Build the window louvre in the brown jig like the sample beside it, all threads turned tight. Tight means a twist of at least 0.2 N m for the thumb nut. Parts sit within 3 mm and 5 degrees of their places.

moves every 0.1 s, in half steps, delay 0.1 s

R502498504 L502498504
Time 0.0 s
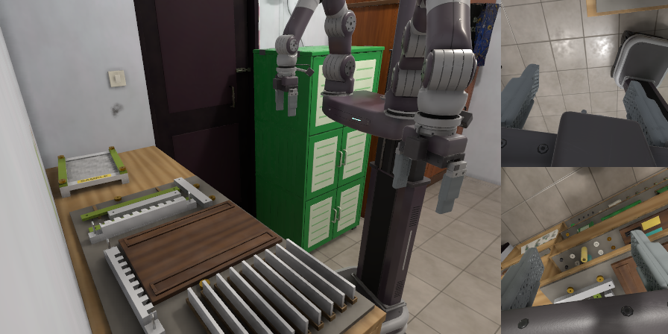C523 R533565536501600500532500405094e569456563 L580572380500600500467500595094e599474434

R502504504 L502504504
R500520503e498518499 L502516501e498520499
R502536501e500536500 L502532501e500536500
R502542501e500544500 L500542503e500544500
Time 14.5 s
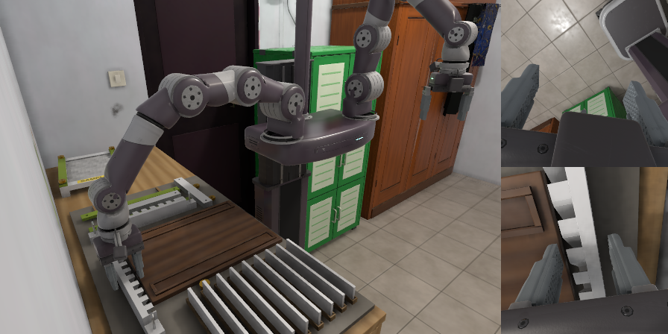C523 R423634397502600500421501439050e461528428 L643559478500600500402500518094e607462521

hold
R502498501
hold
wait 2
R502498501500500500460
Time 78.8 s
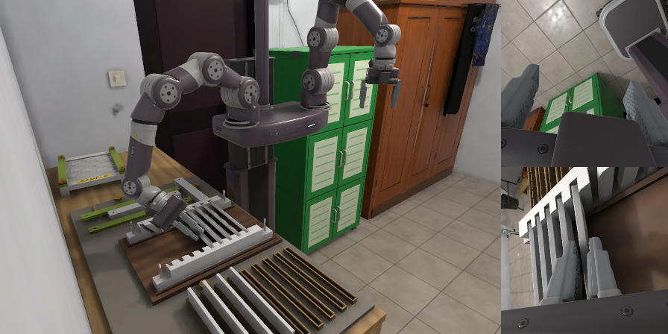C523 R461627434577559475437564456013e438531469 L611559521500600500401500517094e575462564

R489458470496500505500
R524464454492500512500
R550468443488500516500
R559468435487500518500
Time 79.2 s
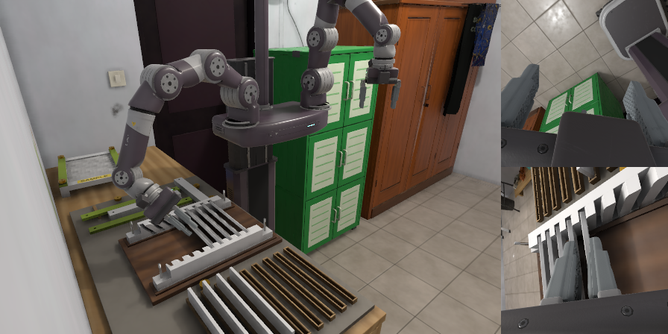C523 R460619427574561474434560454013e441524467 L611559521500600500401500517094e575462564

R562470432486500519511
R562474432486500519500
R562480432486500519500
R562490429484500521500
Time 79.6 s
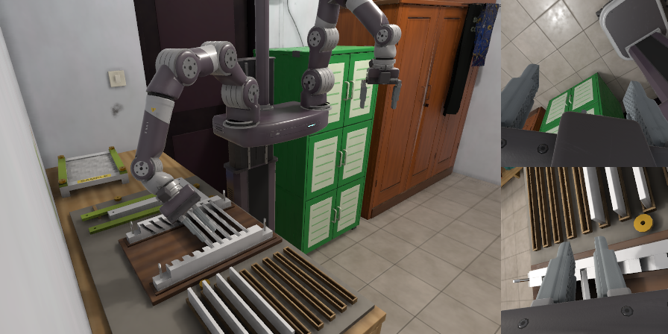C523 R473613412565569468427545449024e454514461 L611559521500600500401500517094e575462564

R562496429483500520500
R562500429483502520500
R563504430484502521500
R564506429484500521500
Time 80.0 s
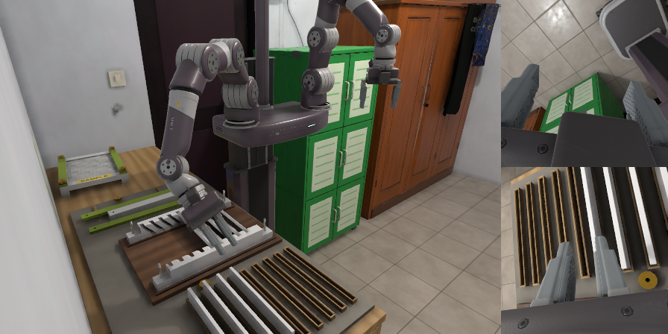C523 R488612394553574459421525444024e472513455 L611559521500600500401500517094e575462564

R562508429484500521500
R560510431484500521500
R552510440487502518500
R539506455488502514500
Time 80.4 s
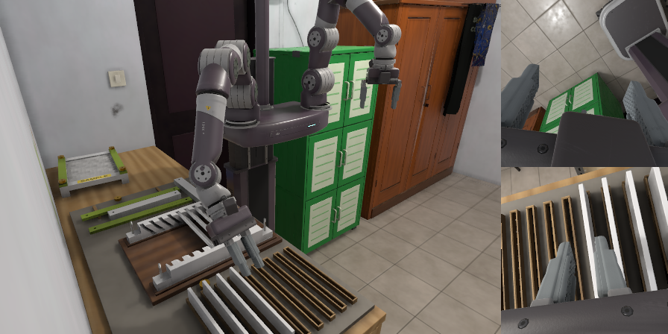C523 R502615379541577451419507442024e484517450 L611559521500600500401500517094e575462564

R525502474492500509500
R511500491
hold
hold
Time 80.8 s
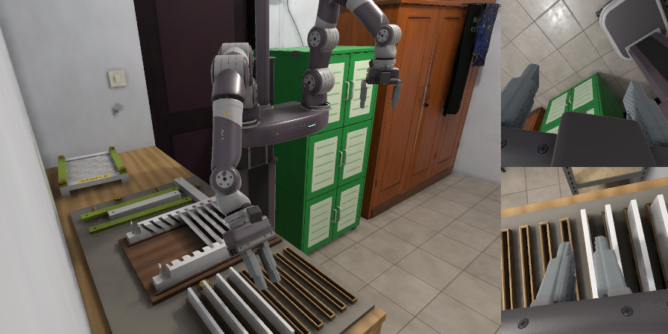C523 R506616373537577448418500442024e487519449 L611559521500600500401500517094e574462564

hold
R499524502
R499550502
R500564503
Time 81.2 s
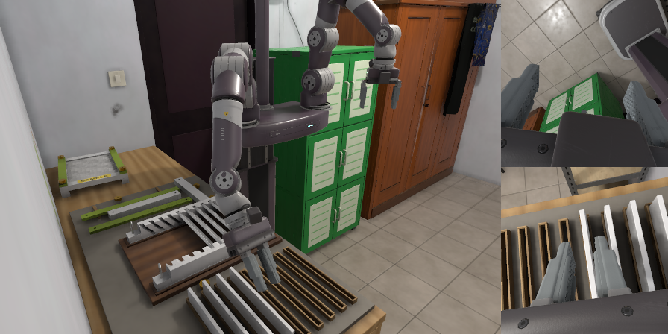C523 R506620373537577448418500442024e487524448 L611559521500600500401500517094e575462564

R500564503
R500548503
R499530504
R499514504
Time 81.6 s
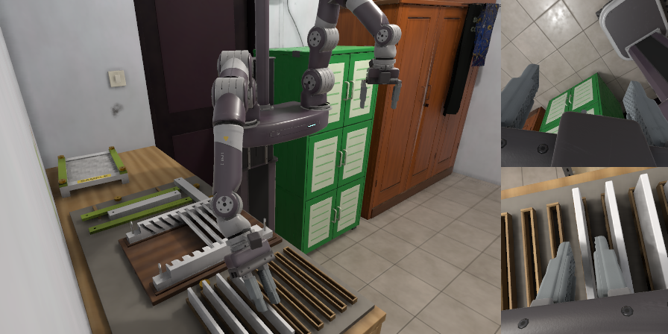C523 R506632373537577448418500442024e487534447 L611559521500600500401500517094e575462564

hold
hold
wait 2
R500498503499500502476
hold
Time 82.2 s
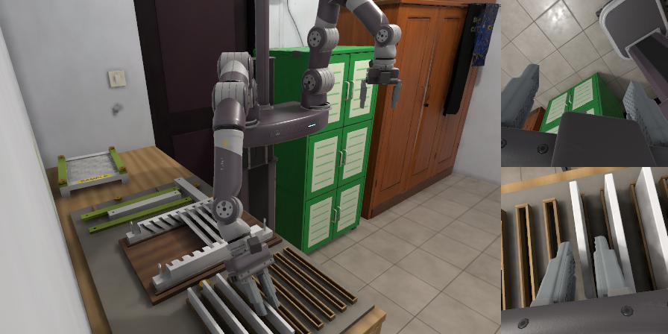C523 R506633373537577448418500442024e487535447 L611559521500600500401500517094e575462564

hold
hold
R500486503
R500464503
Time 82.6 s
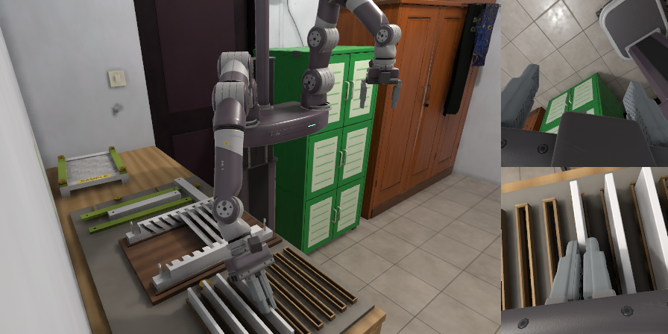C523 R506633373536577447418499442007e487535447 L611559521500600500401500517094e575462564

R500444503
R500436503
R488440516502500494500
R462452538508500488500
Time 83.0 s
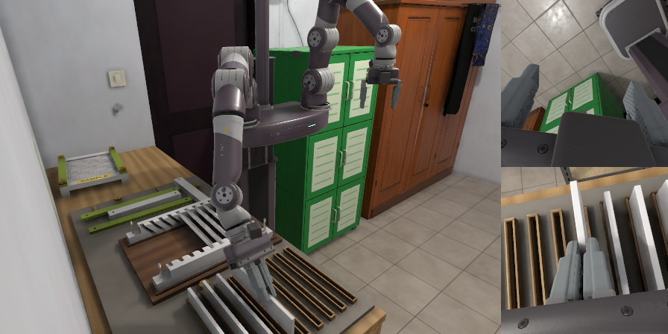C523 R506621374537577447418500443007e486523449 L611559521500600500401500517094e575462564

R441462555512500484500
R433464561514500481500
R431466564516498479500
R431472567516498479500
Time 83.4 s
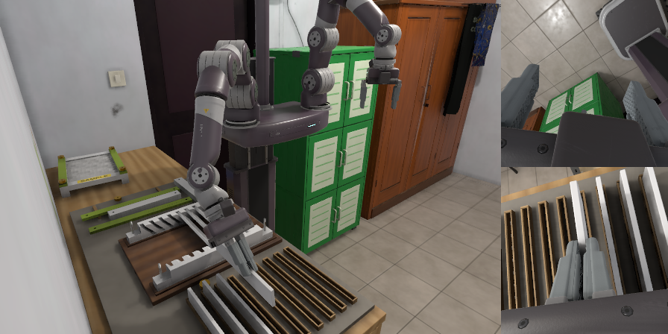C523 R493613385546576453419515444007e474514454 L611559521500600500401500517094e575462564

R431480567516500479500
R430488569516500479500
R427492569516498479500
R427498569516498479500
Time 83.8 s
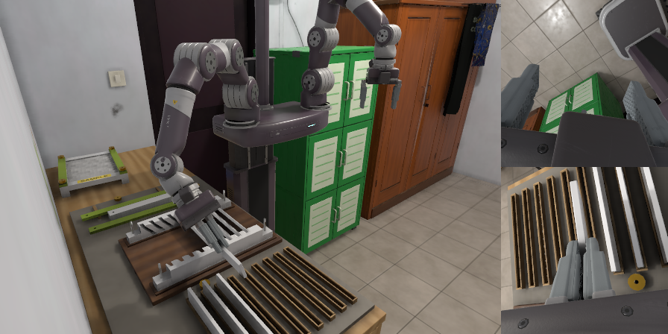C523 R478609399558572461423533446007e460512459 L611559521500600500401500517094e575462564

R427502569516500479500
R428506570516500479500
R428506567516500479500
R429508566514500481500
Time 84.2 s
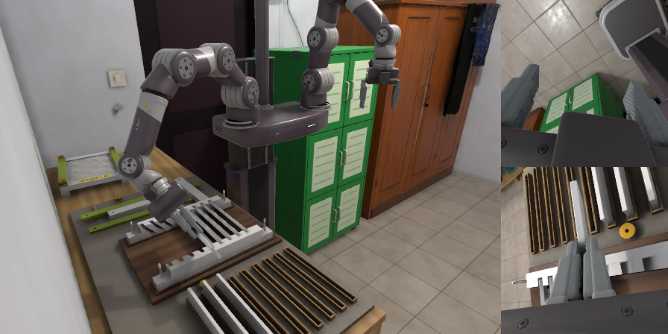C523 R463610412568567468428549450007e449516463 L611559521500600500401500517094e575462564

R439510561513498482500
R454508547510498485500
R471504530507500492500
R488500514
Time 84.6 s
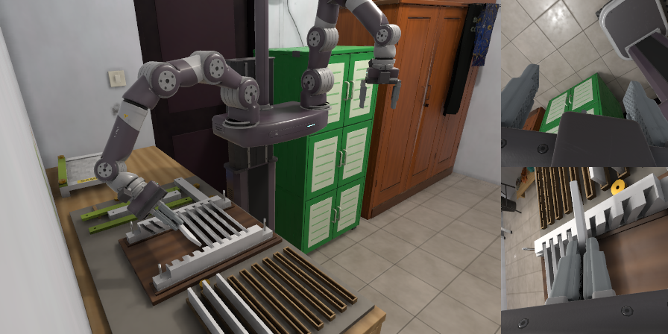C523 R449612424577559475437563455007e436525469 L611559521500600500401500517094e575462564

R499498504
hold
hold
R503518503
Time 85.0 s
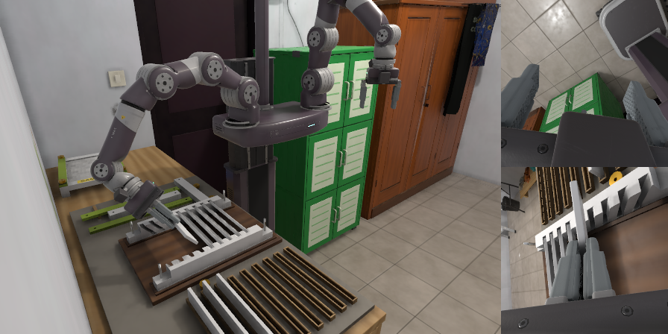C523 R448612425577559475437564456007e436525469 L611559521500600500401500517094e575462564

R505534504
R507530504
R509520505500500500500
R509514508
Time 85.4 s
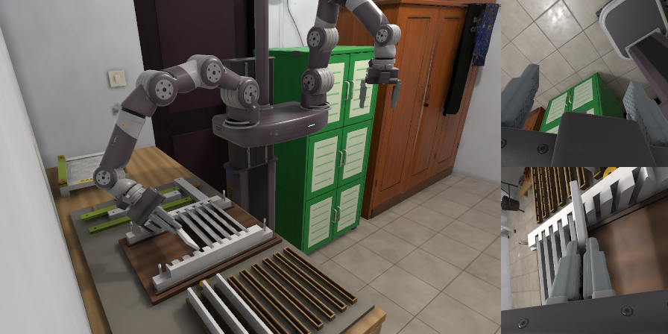C523 R449618426577559475437564456007e435530468 L611559521500600500401500517094e575462564

R509510508
hold
hold
hold
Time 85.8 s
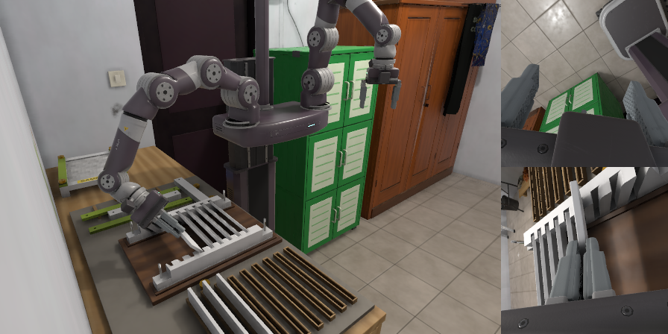C523 R451620427577559475437564456007e436531468 L611559521500600500401500517094e575462564

R509510508
R518524513
R522530517
R521528516
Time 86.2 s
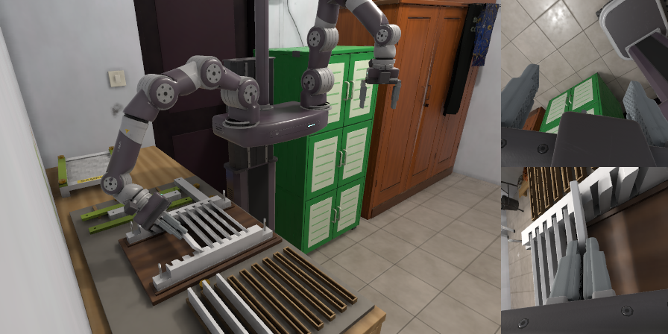C523 R453624428577559475437564456007e436533468 L611559521500600500401500517094e575462564

R519524514
R516520512
R509510508
hold
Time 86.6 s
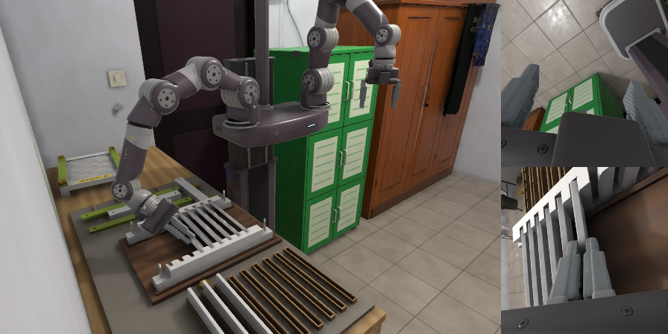C523 R457629431577559475437564456007e436535468 L611559521500600500401500517094e575462564

hold
R502500501500500500510
R502500501500500500506
hold
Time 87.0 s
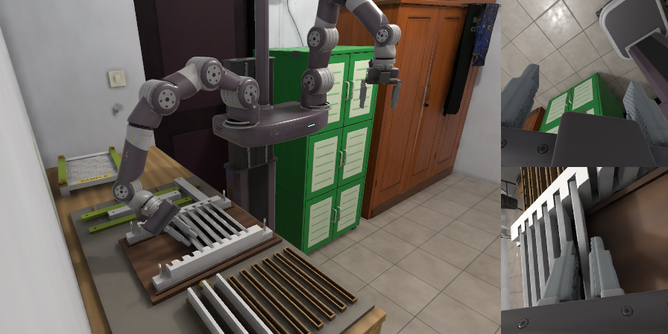C523 R457629431577559475437564456017e436535468 L611559521500600500401500517094e575462564

hold
R496490499
R485476493
R478464486
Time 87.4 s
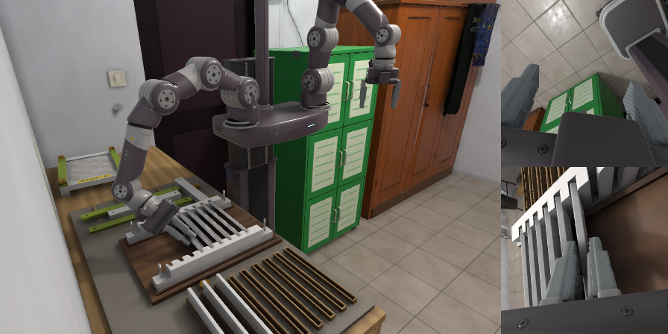C523 R456628431577559475437564456013e436535468 L611559521500600500401500517094e575462564

R473456482
R491454468496500505500
R527458447491500513500
R556464429487500518500
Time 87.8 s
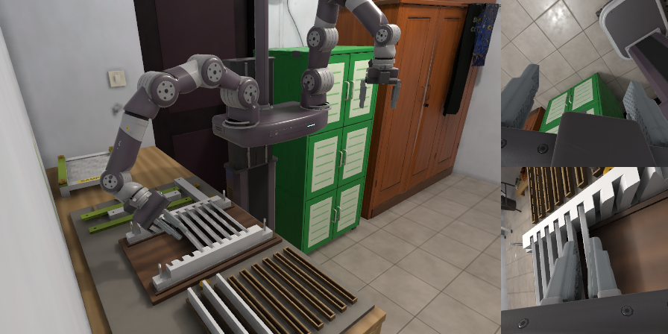C523 R453619424575561474435561455013e437530468 L611559521500600500401500517094e575462564

R567464423484500521500
R568468421483500522511
R567476420483500522500
R567486417483500522500
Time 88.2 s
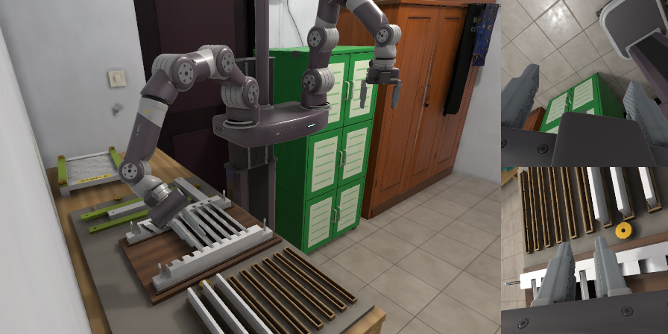C523 R469612405563570466426542448024e454517459 L611559521500600500401500517094e575462564

R569494417483500522500
R569500417482502524500
R569504417482502524500
R569508417482500524500
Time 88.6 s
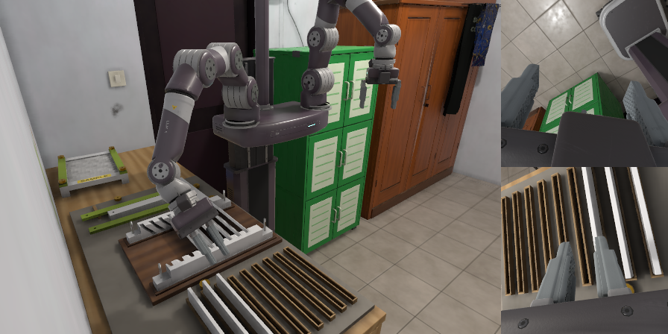C523 R484612386550575457420522444024e469516453 L611559521500600500401500517094e575462564

R568512419482500524500
R560512428484502521500
R547508443486502517500
R529504464491500511500
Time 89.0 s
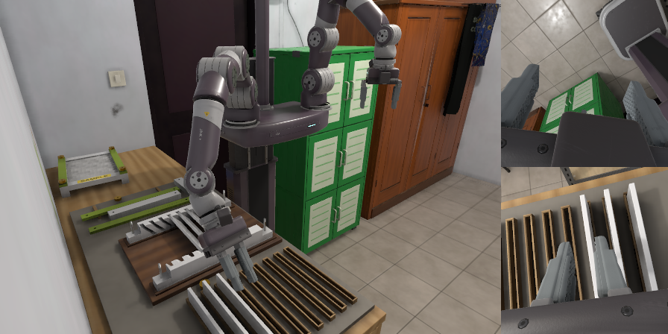C523 R497615370538577449418503443024e481521447 L611559521500600500401500517094e575462564

R512500486496500505500
hold
hold
hold
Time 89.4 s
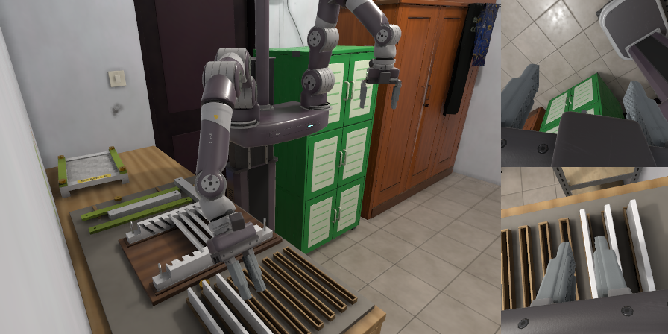C523 R498616368537577448418500442024e482522447 L611559521500600500401500517094e574462564

hold
hold
R502498504
hold
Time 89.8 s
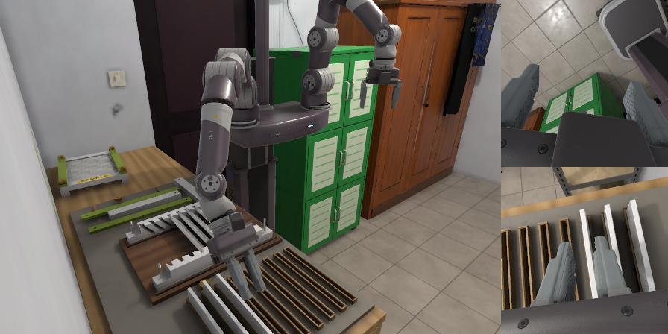C523 R498616368537577448418500443024e482522447 L611559521500600500401500517094e575462564

hold
hold
R500522503
R500548503
R500562500
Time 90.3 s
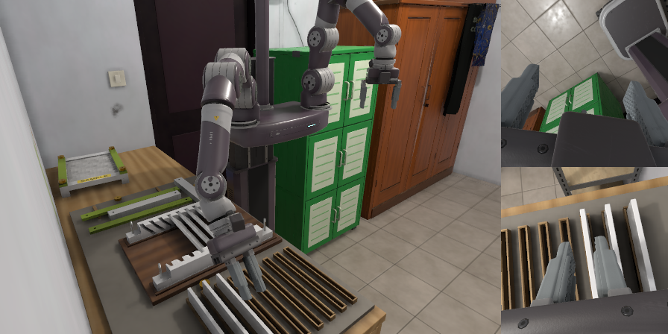C523 R499620368537577448418500443024e482527446 L611559521500600500401500517094e575462564

R500562500
R500548503
R499530504
R499512504
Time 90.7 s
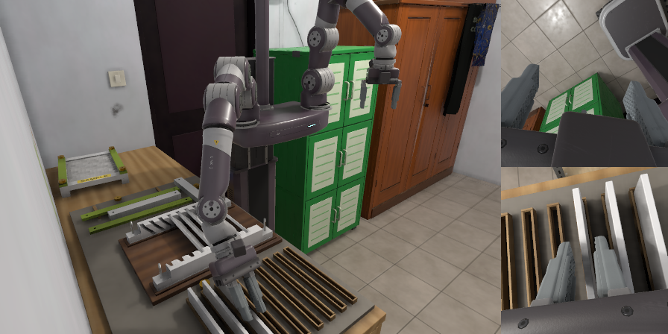C523 R499632367537577448418501442024e482537444 L611559521500600500401500517094e575462564

hold
hold
hold
R500498503499500502476
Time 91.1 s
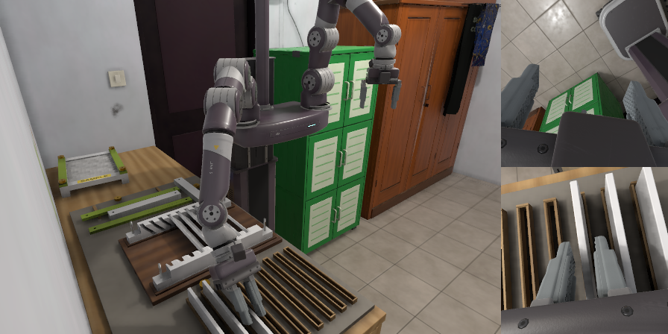C523 R498633368537577448418500443024e482538445 L611559521500600500401500517094e575462564

hold
hold
hold
R502484501
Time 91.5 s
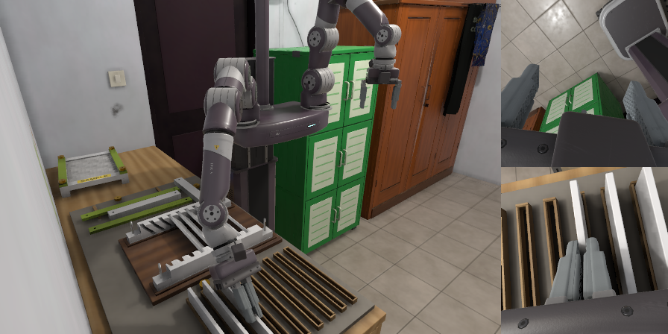C523 R498633368536577448418500443007e482538445 L611559521500600500401500517094e575462564

R502464501
R500446503
R500434503
R487440518502500494500
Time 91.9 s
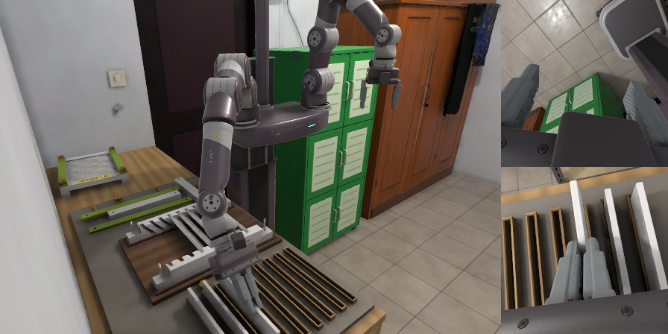C523 R498625368536577447418499443007e483532445 L611559521500600500401500517094e575462564

R463452539508500488500
R443462556512500484500
R436466564514500481500
R434468567516498479500
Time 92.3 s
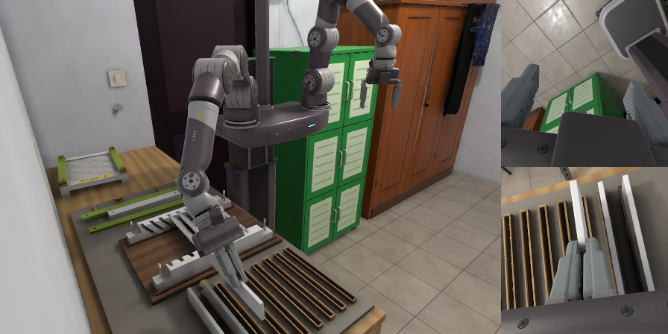C523 R488614378545576452418512444007e473519450 L611559521500600500401500517094e575462564

R433474569516498479500
R431480570516500479500
R431488573516500479500
R430492572516498479500
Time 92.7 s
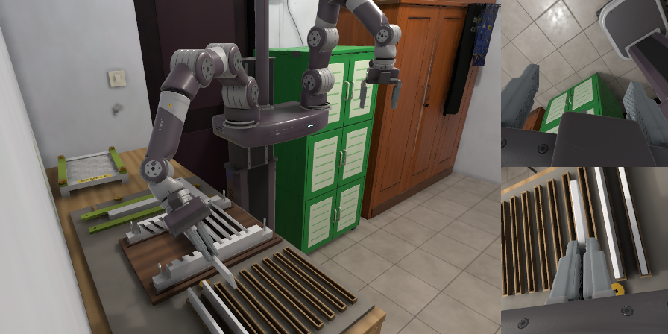C523 R475610391555573459421529446007e463516454 L611559521500600500401500517094e575462564

R430498572516498479500
R430502572516500479500
R430504572516500479500
R431508570516498479500
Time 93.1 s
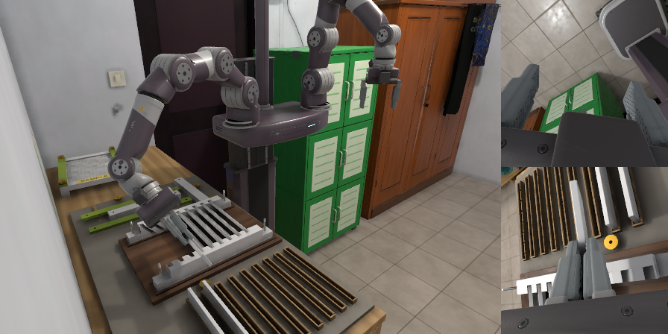C523 R457610407568566468428549450007e446520462 L611559521500600500401500517094e575462564

R431510570516498479500
R441508562513500482500
R455506549510500488500
R472504532507500492500
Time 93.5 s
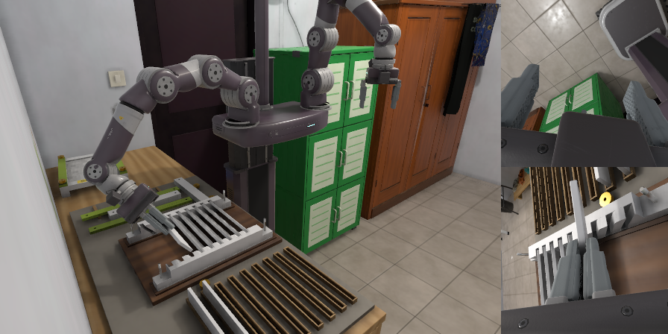C523 R444611420576560474436562455007e435528467 L611559521500600500401500517094e575462564

R490502515
hold
hold
hold
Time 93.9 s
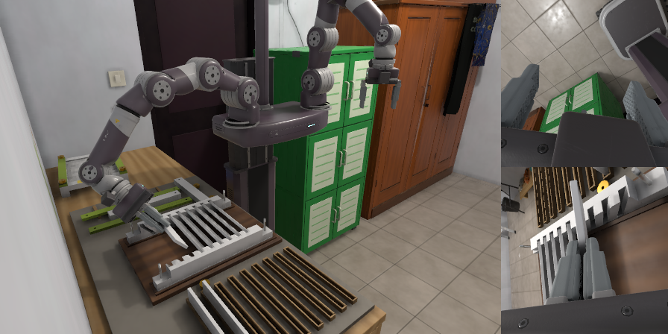C523 R443612421577559475437564456007e434529468 L611559521500600500401500517094e575462564

hold
R502516501
R503532503
R507530504500500500500
R508522507
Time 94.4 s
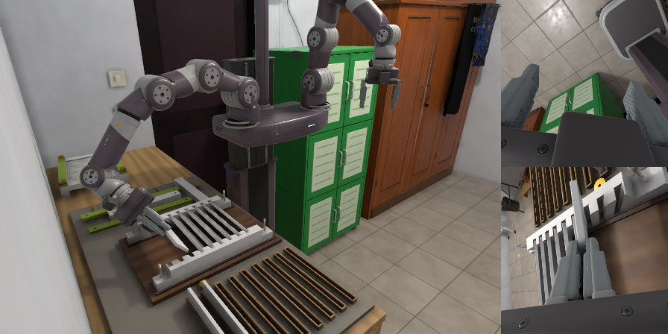C523 R443617421577559475437564456007e434534467 L611559521500600500401500517094e575462564

R509514508
R509508508
R506504505
hold
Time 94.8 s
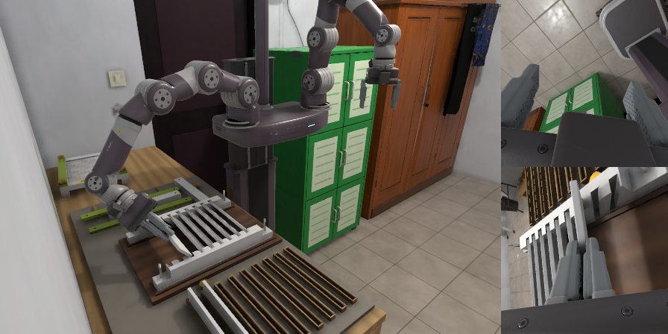C523 R445620422577559475437564456007e434535467 L611559521500600500401500517094e575462564

hold
hold
R508506507
R514516512
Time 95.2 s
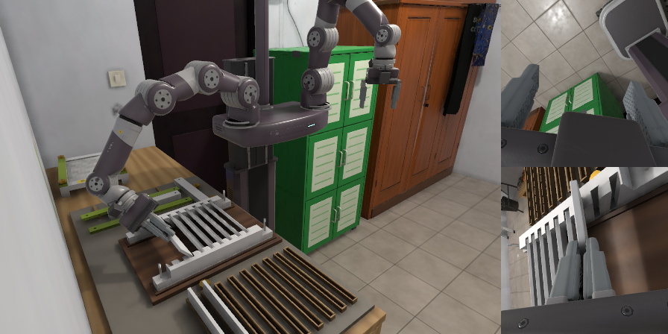C523 R445620423577559475437564456007e434535467 L611559521500600500401500517094e575462564

R516520512
R516520512
R518522513
R517522514
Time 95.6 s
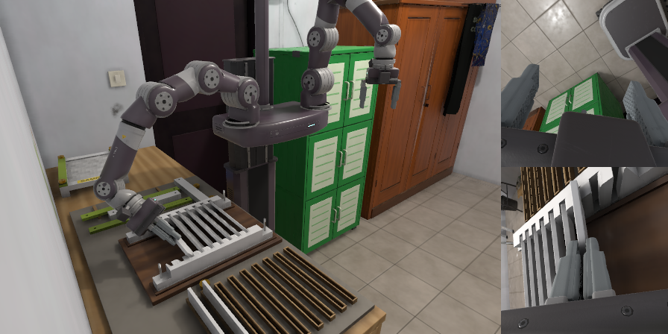C523 R449626425577559475437564456007e434537468 L611559521500600500401500517094e575462564

R514518512
R511512509
R508506507
hold
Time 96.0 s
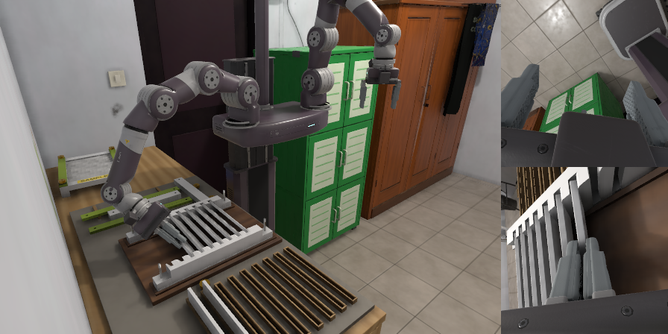C523 R451629427577559475437564456007e435539468 L611559521500600500401500517094e575462564

R502498501500500500500
hold
R502498501500500500510
R502498501500500500506
R500496500
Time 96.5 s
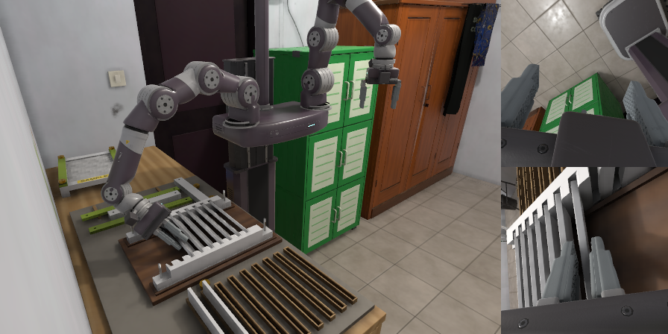C523 R451629427577559476437564456017e435539468 L611559521500600500401500517094e575462564

R491484495
R482470487
R475460483
R477456478499500502500
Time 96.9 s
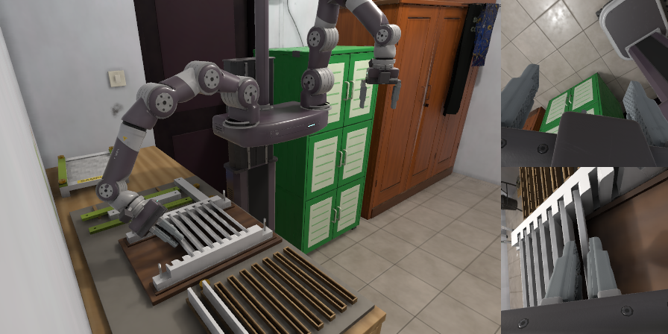C523 R447624424577559475437564456013e434536467 L611559521500600500401500517094e575462564

R508456457493500508500
R542460436488500516500
R560464425484500521500
R564466420484500521511
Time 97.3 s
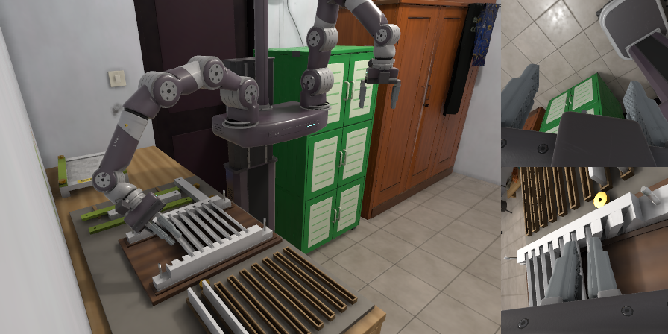C523 R453615412570565471431553452013e442526462 L611559521500600500401500517094e575462564

R565472419483500522500
R565480416483500522500
R566490415483500522500
R566496415482500524500
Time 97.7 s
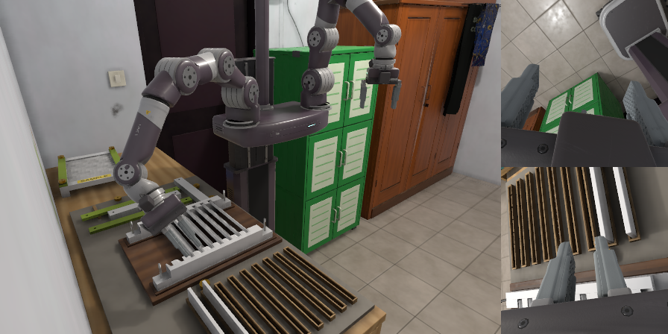C523 R466612395560571464424538447024e452520457 L611559521500600500401500517094e575462564

R566504415482502524500
R566508415482502524500
R566510415482500524500
R562512419483500522500
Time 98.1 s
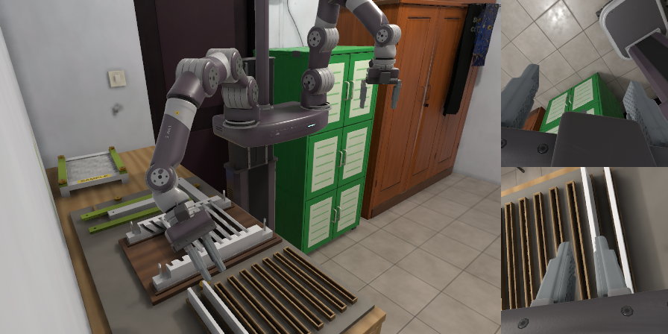C523 R480613376547576455419516443024e467521450 L611559521500600500401500517094e575462564

R552510434484502518500
R538506453488502514500
R519502475
R505500494497500503500
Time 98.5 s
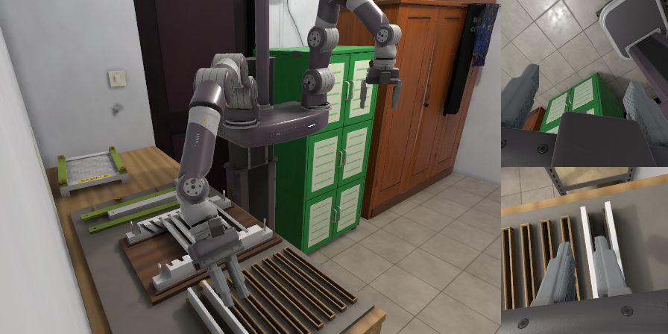C523 R491615362537577448418501442024e478527445 L611559521500600500401500517094e575462564

hold
hold
R500522503
R502548504
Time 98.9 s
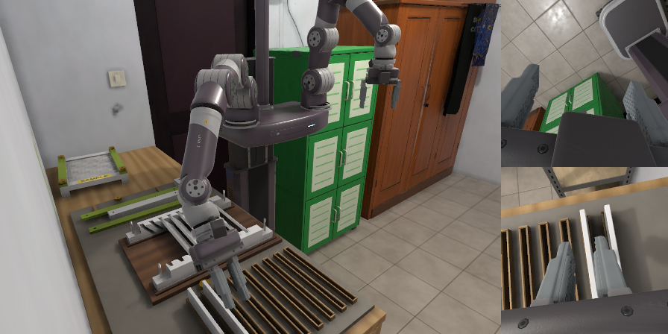C523 R491618362537577448418500442024e478528444 L611559521500600500401500517094e575462564

R502562504
R500564503
R500550503
R500530503
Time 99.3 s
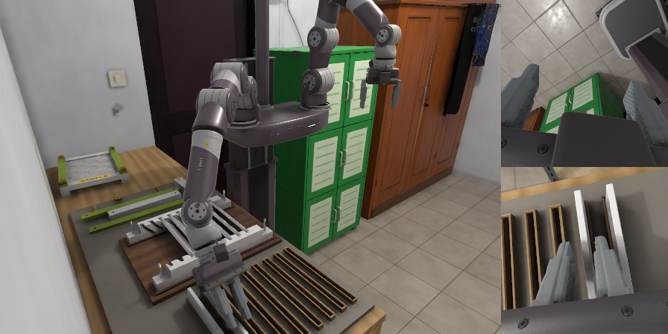C523 R491631362537577448418501442024e478540443 L611559521500600500401500517094e575462564

R500512503
hold
hold
hold
R500496503499500502476
